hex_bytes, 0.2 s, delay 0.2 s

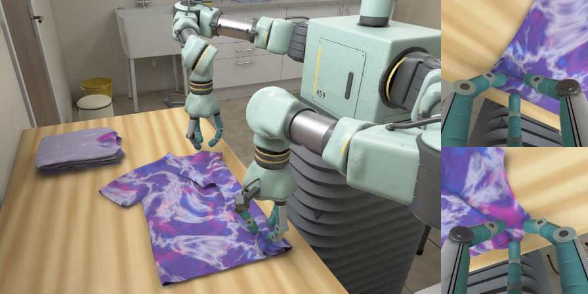R -50 461 858, 0 100 0, 57 0 82, 28, tips 0 -22 147, 19 11 147, -19 11 146. L 87 461 511, 0 100 0, -99 0 13, 28, tips 0 22 146, 19 -11 146, -19 -11 146. Base. Camera 509, 0 49 87, 100 0 0

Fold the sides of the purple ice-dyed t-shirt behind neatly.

82A77778D800800800CBB8008008008008008008008008008378687948037FF798CB4800800800800800800800800800800800800
